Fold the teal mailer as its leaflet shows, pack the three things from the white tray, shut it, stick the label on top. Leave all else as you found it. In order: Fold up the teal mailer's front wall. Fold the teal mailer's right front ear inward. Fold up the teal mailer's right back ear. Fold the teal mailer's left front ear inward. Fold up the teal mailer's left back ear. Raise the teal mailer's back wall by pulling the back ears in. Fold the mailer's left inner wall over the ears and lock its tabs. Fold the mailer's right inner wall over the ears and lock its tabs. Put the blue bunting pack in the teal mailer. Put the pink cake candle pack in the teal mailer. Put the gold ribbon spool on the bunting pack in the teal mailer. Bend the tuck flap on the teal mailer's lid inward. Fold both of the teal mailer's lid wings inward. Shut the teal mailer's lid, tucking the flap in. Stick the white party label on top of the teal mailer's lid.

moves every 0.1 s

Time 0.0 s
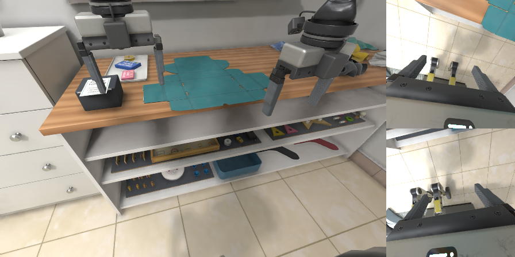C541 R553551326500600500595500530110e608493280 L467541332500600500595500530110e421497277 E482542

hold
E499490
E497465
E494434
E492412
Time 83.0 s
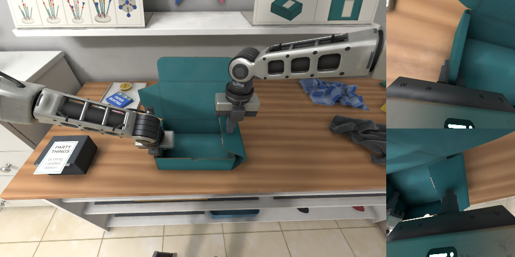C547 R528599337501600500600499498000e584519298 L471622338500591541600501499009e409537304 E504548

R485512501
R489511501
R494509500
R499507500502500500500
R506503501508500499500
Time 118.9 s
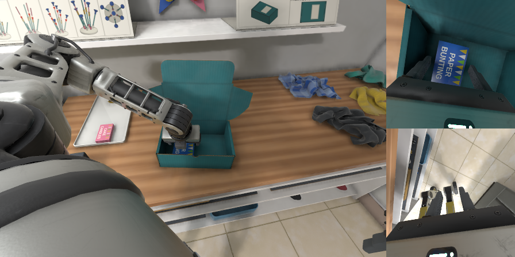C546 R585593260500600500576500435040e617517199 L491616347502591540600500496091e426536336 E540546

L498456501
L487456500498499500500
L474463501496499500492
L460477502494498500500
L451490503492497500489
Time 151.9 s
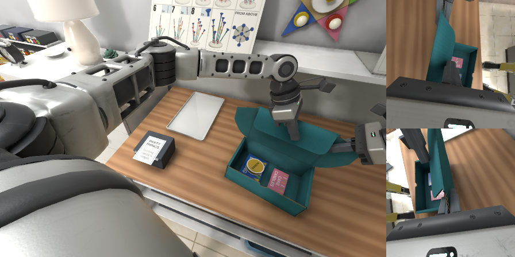C546 R596600327441571538556502583002e603546240 L575591329544585470444500417000e479540340 E540546

L481475501
L475468509
L472469519e472485506
R500500500500499500528 L472474526e473486504
L471479530e475491503
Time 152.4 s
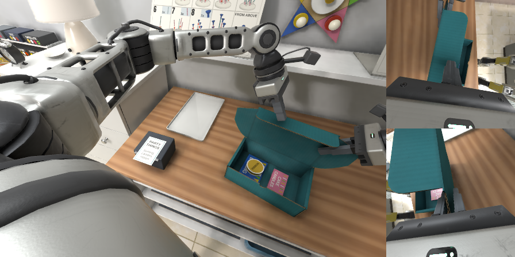C546 R597601326441571538556502583029e603547240 L561577337544585471444500417000e467535343 E540546

R500500499 L469485532e475494502
R506498496 L468491533499500500500e476498501
R511493493500500499500 L467495534499500498513e474499500
R515492490499500498500 L467507533497500496500
R517491489 L469516534494500494514
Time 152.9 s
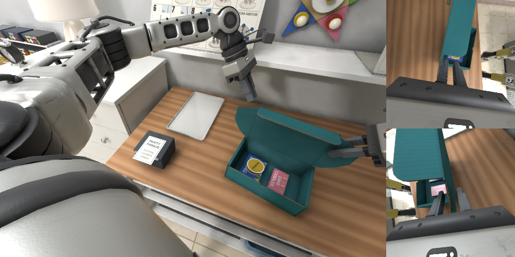C546 R601597323442572537555502583030e605545238 L543574355548582468444500417026e453533343 E540546

R517491489499500499500 L472522533493500492500
R517492489499500498500 L477523530494500492508
R514492490 L491520518496500495500
R512494493499500499500 L504516507
R508496495 L508511501
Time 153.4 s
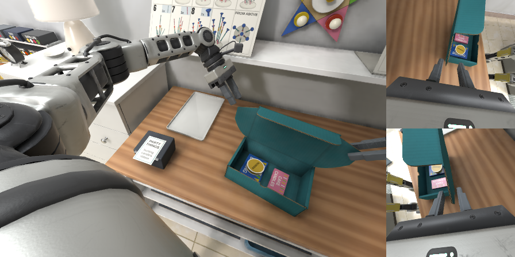C546 R609593318444574536556502583030e607542235 L537585365555574461444498417035e450541342 E540546

R504498498 L505507500
R501499499
L501501500
hold
hold
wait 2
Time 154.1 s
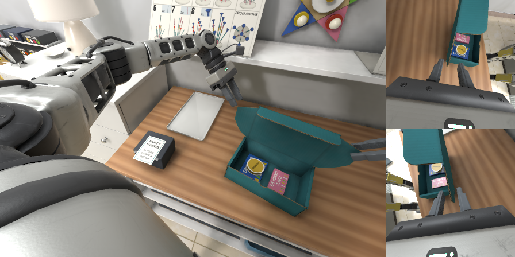C546 R610593318444574536556502583030e607542235 L538586366555574462444498417035e451542342 E540546

L505507496
R499501500501500499500 L511514493501500499500
R498502500501501499500 L514518492
L512516493
L507510496
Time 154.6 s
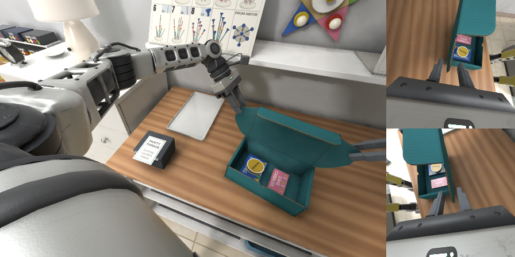C546 R609593318445574537556500583030e608542233 L543592362555574462444499417035e454545342 E540546

L502503499
hold
R500500500500500500470 L500500500500501500465
L500500500
L500500500500500500500
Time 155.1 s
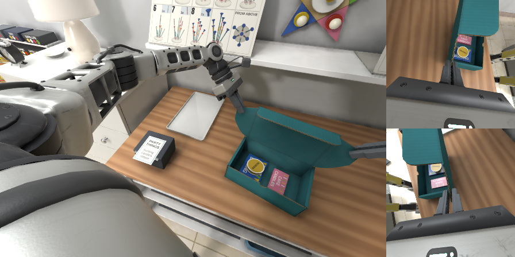C546 R609593318445574537556500583002e608542233 L544593362555574462444499417002e455545342 E540546

hold
L500499500500499500500
R499500499500504500500 L499499499500496500500e492495500
R497500498500508500500 L498500497501492500500
R496500496500513500500e513495473 L498499495501487500500
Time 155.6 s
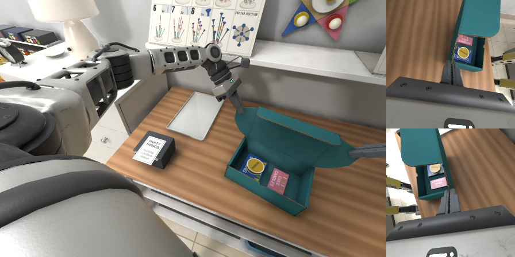C546 R609593317447574541561500579001e610542229 L543593362558574466449500414002e451544342 E540546

R495501494500517500500e514494467 L497500493500483500500
R494500494500519500500e512493467 L497500492500481500500
R493500494500520500500e510491473 L498500492500480500500
R493500495500520500500 L499500492500480500500
R493501496500519500500 L498500492500480500500
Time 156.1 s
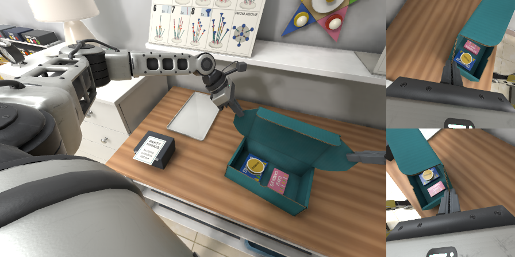C546 R606593314465574557585499553001e616537213 L542593358566574488481501402002e439541340 E540546

R492501496500519499500 L499501491500480500500
R492501496500520499500 L499501491501480500500
R492501496501519500500 L500501491501481500500
R491501497501518500500 L500501492501482500500
R491502497500518500500e501496499 L501502492500482499500
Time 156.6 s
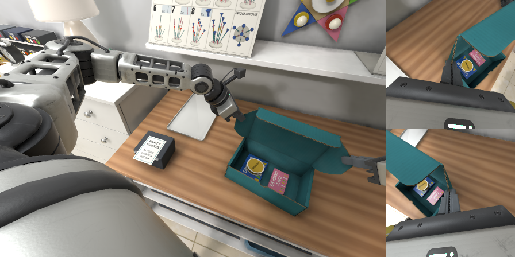C546 R602593312488573568598498520001e617528208 L541593353567573514517503402002e434539339 E540546

R490502498501518499500e501509499 L501502492501482499500
R490503498502518499500 L502502491502481499500
R490503498502519499500 L502502491502481498500
R491503499503519500500 L503503491501481498500
R491504500503519500500 L503503491502481497500
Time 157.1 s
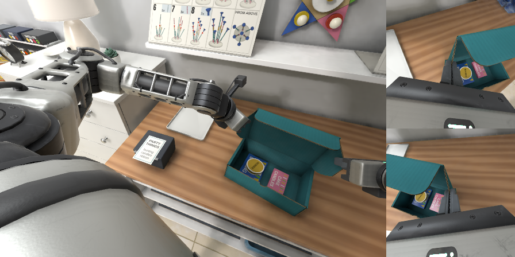C546 R596593311513569571599497485002e617536208 L542593348561569539551504414002e438545339 E540546

R491504499504519499500 L503504491502481496500e521515501
R490505499505519499500 L503504491503482496500
R490505499506518499500 L502504490504482495500
R490505498507518499500 L502505490504482494500
R490507497509517498500 L502506490505484492500
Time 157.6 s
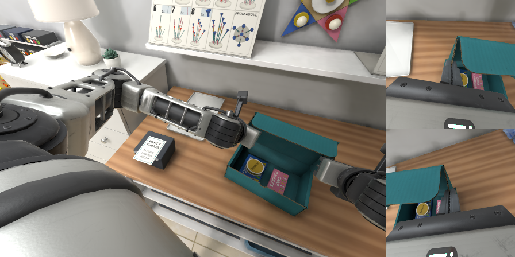C546 R591596310540560569587498451002e613548217 L543596342550560563578502437002e451557338 E540546

R490510496511515497500 L500509489507486491500
R490512493513511495500e487526511 L497511488510489490500
R490514491515508493500e488525506 L496513487512492489500e512523489
R491516490515505492500 L494515488513495489500
R492517490515502490500 L493516489514498489500
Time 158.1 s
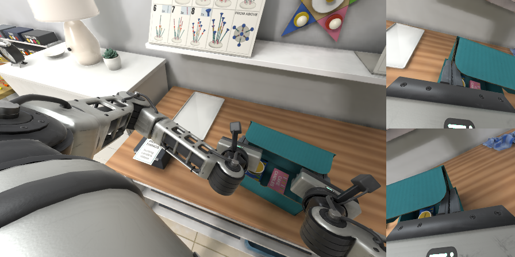C546 R586601306559536573576505436002e607562221 L542601336546536581588495453002e458569333 E540546

R494518490515499489500 L493517491516500490500
R495519490514499488500 L494518491516502491500
R496517492512499490500e488517500 L495516493513502493500
R497513494508499493500e491511502 L496512495510501495500
R498508497504499496500 L498507497505501497500
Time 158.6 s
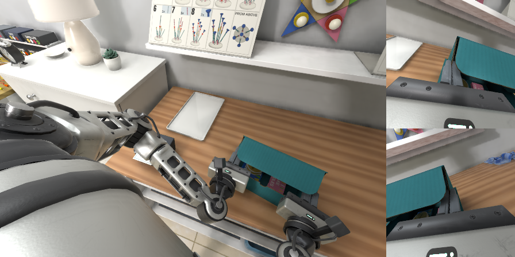C546 R583609302561505579579507439002e601572220 L538609332551505586586494449002e459578326 E540546

R499504499501500499521
hold
hold
hold
hold
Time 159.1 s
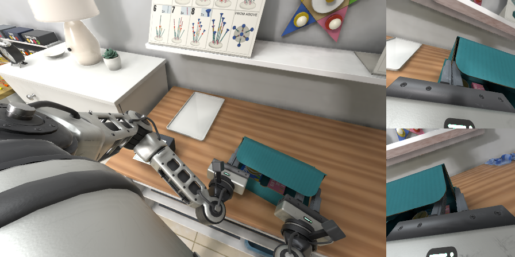C546 R583610301561504579579507439023e600573220 L538610332551503586586494449002e459579326 E540546

R498500493499499499500
R494500483498498499500
R496500478494496499500
R501498479490492499500
R506496482487489499500e523472478
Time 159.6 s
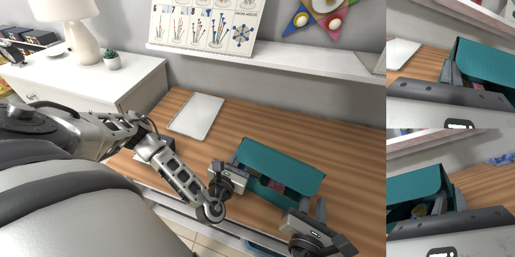C546 R582610293555510583583500445023e605570214 L538610332551503586586494449002e459579326 E540546

R509495485486489498500e523467479
R511495488486488498500e520466476
R512495490486488498500e516471467
R509492495486488498500e512472471
R506489501485488498500
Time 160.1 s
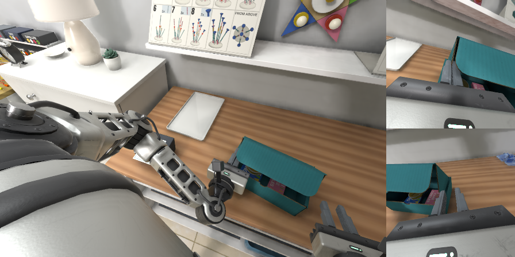C546 R587607287537531588593485466023e614553199 L538610332551503586586494449002e459579326 E540546

R503488505485488498500
R502487506485488498500
R503487506485488498500e504472493
R503487506486488499500e502472496
R502487506486488499500e502470500
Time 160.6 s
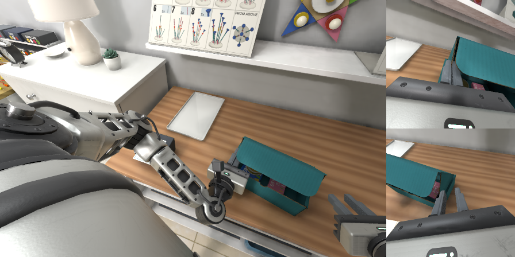C546 R588600290519554582597476494023e618536195 L538610332551503586586494449002e459579326 E540546

R503487506485488498500e501468504 Le500500500
R503487505485488498500e499468507
R503487505485488498507e498468509
R499489506485488498500e497470514
R495492509485489498513e495474523
